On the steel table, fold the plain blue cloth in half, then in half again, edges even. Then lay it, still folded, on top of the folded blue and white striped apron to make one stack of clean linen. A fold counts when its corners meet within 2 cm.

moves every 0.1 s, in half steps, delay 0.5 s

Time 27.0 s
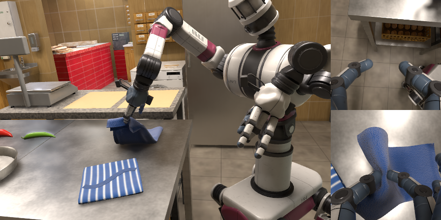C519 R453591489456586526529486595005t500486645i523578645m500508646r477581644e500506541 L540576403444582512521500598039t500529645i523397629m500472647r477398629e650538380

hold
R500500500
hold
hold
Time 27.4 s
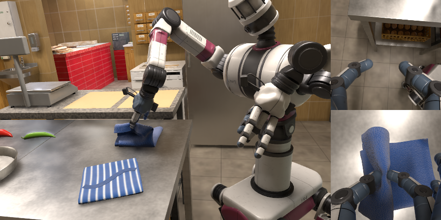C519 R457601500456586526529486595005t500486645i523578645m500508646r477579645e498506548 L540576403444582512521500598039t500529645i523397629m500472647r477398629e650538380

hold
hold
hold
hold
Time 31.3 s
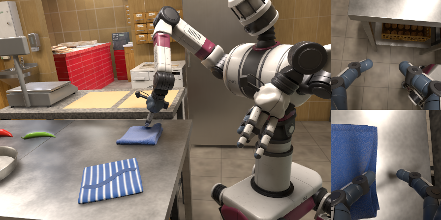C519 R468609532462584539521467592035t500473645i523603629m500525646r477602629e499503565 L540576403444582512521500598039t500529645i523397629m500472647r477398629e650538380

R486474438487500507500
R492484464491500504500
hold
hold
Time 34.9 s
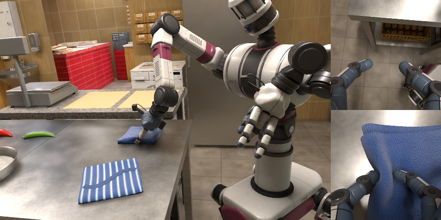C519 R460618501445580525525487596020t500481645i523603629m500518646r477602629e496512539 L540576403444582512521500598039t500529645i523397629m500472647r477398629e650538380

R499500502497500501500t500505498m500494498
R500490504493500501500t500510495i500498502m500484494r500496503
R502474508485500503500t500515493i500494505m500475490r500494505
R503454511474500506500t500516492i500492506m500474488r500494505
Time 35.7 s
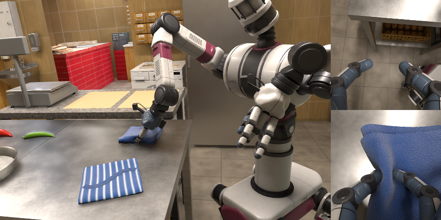C519 R460617502445581522525491596009t500487645i523602630m500514646r477601630e496509543 L540576403444582512521500598039t500529645i523397629m500472647r477398629e650539380

R504432514463500510500r500493504e517494611
R504432514464500508500i500496502r500493504e503522624
R500434509466500509500i500496502r500493504e490550624
R495438502466498509500i500496502r500493504e486564611
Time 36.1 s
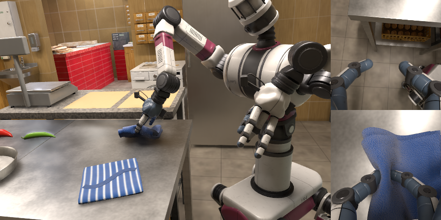C519 R460606504441580506525511596007t500487645i523594636m500512646r477594636e499503556 L540576403444582512521500598039t500529645i523397629m500472647r477398629e650538380

R484446483471494507500i500495502m500478490r500494503e480568575
R470456459479490505500i500495502e473558533
R458472439485488503500i500495502e465548497
R449486422490484501500t500517492i500496502e463532467
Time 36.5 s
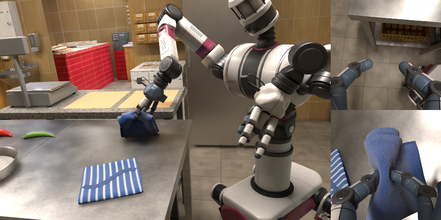C519 R461592506436575485523537590007t500487645i523588641m500512645r477586641e502502580 L540576403444582513521500598039t500529645i523397629m500472647r477398629e650538380

R446496414492482502500e468514449
R445502412492480502500r500499500
R447508413490480501500
R447510417491482500500
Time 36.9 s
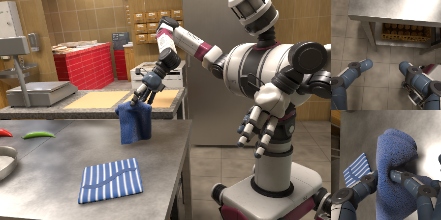C519 R458580502433568468517555581007t500487645i523581643m500511645r477579645e498515596 L540576403444582512521500598039t500529645i523397629m500472647r477398629e650538380

R456508431493484501500
R470504450495488502500
R484502471
hold
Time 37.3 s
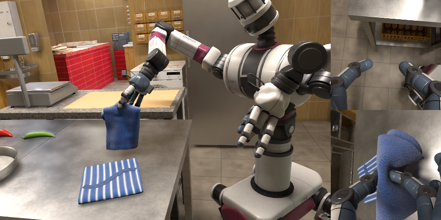C519 R447578485437565457508560580007t500486645i523578645m500511645r477578645e492518586 L540576403444582512521500598039t500529645i523397629m500472647r477398629e650538380

R499502497499498502500
hold
hold
hold
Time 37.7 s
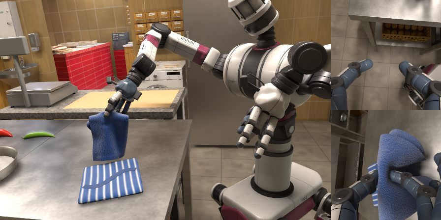C519 R438579471442563448499564577007t500486646i523577645m500511645r477577645e488520576 L540576403444582512521500598039t500529645i523397629m500472647r477398629e650538380

hold
hold
R502504488
R504512472502500501500
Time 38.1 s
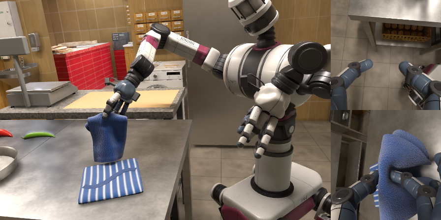C519 R437580469443562447498564577007t500486646i523577645m500511645r477577645e488521575 L540576403444582512521500598039t500529645i523397629m500472647r477398629e650538380

R505522453504498500500
R508528439506498501500
R512530431509498500500
R513530430511498501500
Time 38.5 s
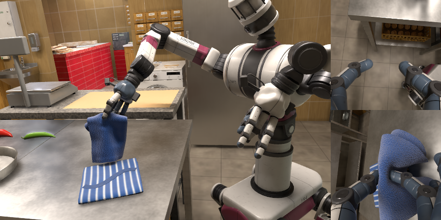C519 R437580469443562447498564577007t500486646i523577645m500511645r477577645e488521575 L540576403444582512521500598039t500529645i523397629m500472647r477398629e650538380

R513530430515498501500
R511532433521500502500
R510532435526500503500
R512532436529500502500
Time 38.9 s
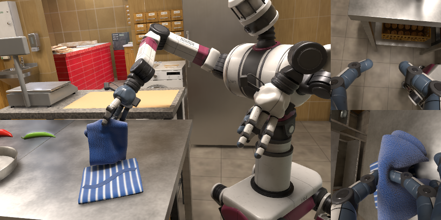C519 R439585459443564449497561579007t500486646i523577645m500511645r477577645e486521560 L540576403444582512521500598039t500529645i523397629m500472647r477398629e650538380

R513532439531500501500
R511534442533500502500
R510538448535500503500
R509538453538500502500
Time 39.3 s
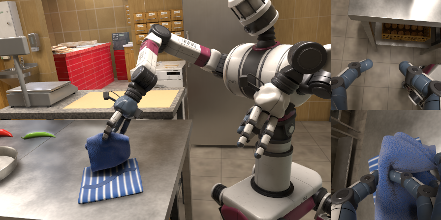C519 R441590446443569455497552585007t500486646i523577645m500511645r477577645e488522545 L540576403444582512521500598039t500529645i523397629m500472647r477398629e650538380

R508538459539500503500
R507536465537500504500
R505528473528500504500
R503518481520500501500t500515493i500501500m500478489r500501500
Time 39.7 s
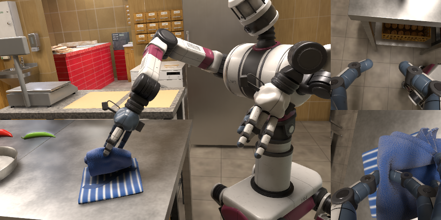C519 R443598434442577472496532595007t500487645i523577645m500511645r477577645e493527524 L540576403444582512521500598039t500529645i523397629m500472647r477398629e650538380

R502508488508500502500t500505496i500507497m500488494r500507497
R503502490500500504500t500487500i500515492m500509499r500514492
R499496493495500504500t500474501i500522485m500524501r500518489
R499494493495500504500t500473501i500518487m500526501
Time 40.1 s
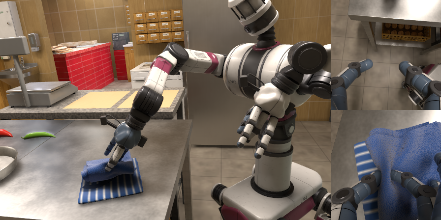C519 R445607425442581496496503600007t500488645i523577645m500512646r477577645e505545500 L540576403444582512521500598039t500529645i523397629m500472647r477398629e650538380

R499494493494500503500t500480500m500521501r500511492
R502496492494500503500t500490499i500505496m500509499r500508494
R501496494494500503500t500497500i500502498m500502500
R502498492m500499500
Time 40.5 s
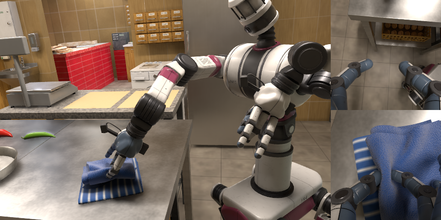C519 R445608422441580500496498600016t500482644i523587641m500516646r477586641e508548496 L540576403444582512521500598039t500529645i523397629m500472647r477398629e650538380

R502496492496500503500
R502496492495500504500
R501494494494500503500
R501496494495500502500
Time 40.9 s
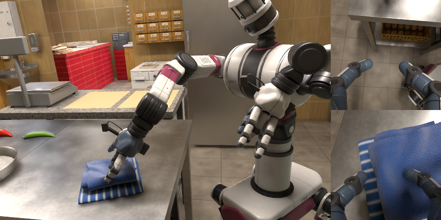C519 R446607421439579496496502600061t500460645i523602629m500539647r477601630e508547497 L540576403444582512521500598039t500529645i523397629m500472647r477398629e650538380

hold
R501500498499500502500
hold
hold
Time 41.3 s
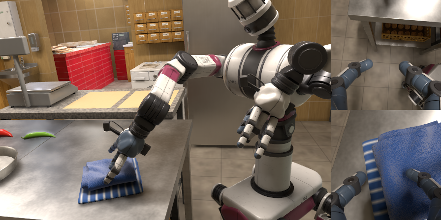C519 R446606419437577494496505600061t500460645i523602629m500538647r477603629e508546497 L540576403444582512521500598039t500529645i523397629m500472647r477398629e650538380

hold
R501488498
R498470499
R498446504
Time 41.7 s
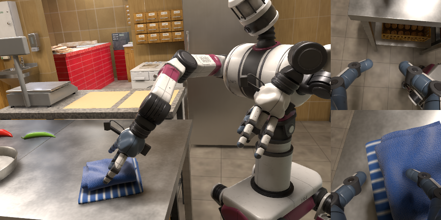C519 R446606419436577493496507600060t500460645i523602629m500538647r477603629e508546497 L540576403444582512521500598039t500529645i523397629m500472647r477398629e650538380

R500430513501500498500
R501422532505500496500
R501422548507500492500
R501426562507500490500
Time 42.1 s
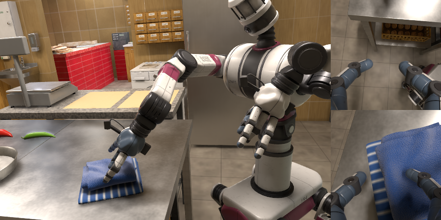C519 R446603418436576492496507600060t500460645i523602629m500538647r477603629e508544497 L540576403444582512521500598039t500529645i523397629m500472647r477398629e650538380

R503432565507500490500
R503448554507500492500
R503464536506500494500
R501484519
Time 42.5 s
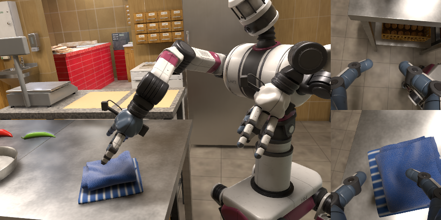C519 R446588424438578494496504600060t500460645i523602629m500538647r477603629e506533503 L540576403444582512521500598039t500529645i523397629m500472647r477398629e650539380

hold
R499500502501500498500
hold
hold
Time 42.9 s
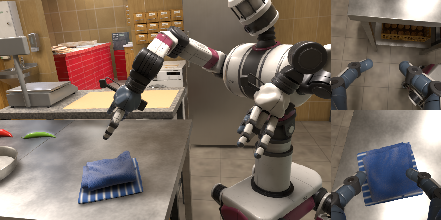C519 R447577435442581497496501600060t500460645i523602629m500538647r477603629e503524512 L540576403444582512521500598039t500529645i523397629m500472647r477398629e650538380

R489510499501496503500
R479524498503492504500
R462544498504486505500
R451556499505480507500
